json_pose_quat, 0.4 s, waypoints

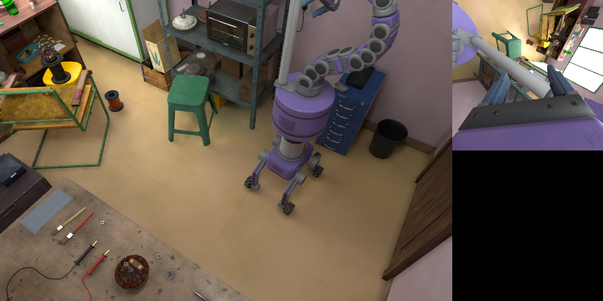R -68 44 869, -20 71 -68, -56 48 67, 76. Base. Camera -1368 -564 1653, 46 39 -80, 64 -77 -1
{"arm": {"position": [-0.068, 0.044, 0.869], "rotation": [0.028, -0.315, 0.860, 0.400], "gripper": 0.076}, "base": [0.000, 0.000, 0.000]}

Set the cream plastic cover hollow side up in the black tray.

{"arm": {"position": [0.021, 0.049, 0.816], "rotation": [0.124, -0.330, 0.878, 0.323]}}
